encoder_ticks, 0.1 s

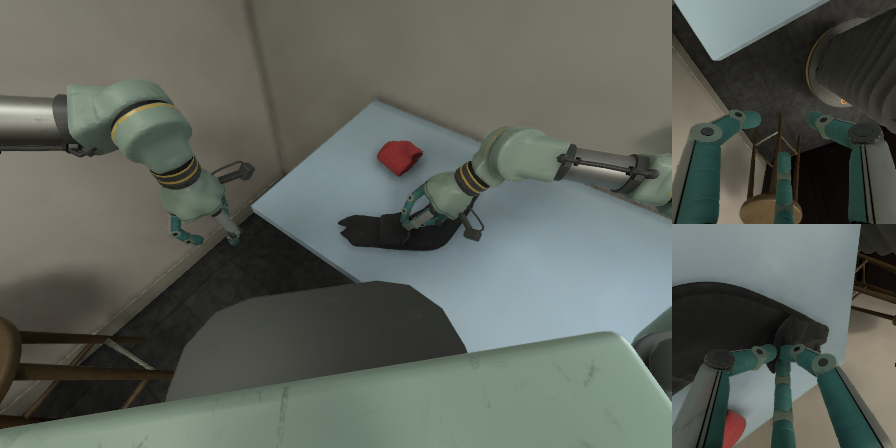R joints 72 68 -86 122 109 -63 -12, 409 -216 872, 10 51 -85, 18 83 52, 3, tips 0 -18 143, 6 -2 145, -4 0 146. L joints 105 42 -109 125 -113 91 -75, 401 175 931, 0 1 -100, -63 -78 0, 60, tips 0 38 147, 33 -19 147, -33 -19 147. Torso joints 344. Base. Head -8 56. Camera 95 -11 1366, 55 -8 -83, -14 -99 0
2867,2820,1064,3435,3292,1328,1914,3,0,-18,143,6,-2,145,-4,0,146,3239,2521,809,3470,758,3089,1193,60,0,38,147,33,-19,147,-33,-19,147,344,0,0,2048,1956,2686

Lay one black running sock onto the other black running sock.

2821,2843,1074,3414,3302,1387,1820,14,0,-9,139,-15,-8,131,17,-10,131,3239,2521,809,3469,757,3089,1193,60,0,38,147,33,-19,147,-33,-19,147,344,0,0,2048,1955,2686
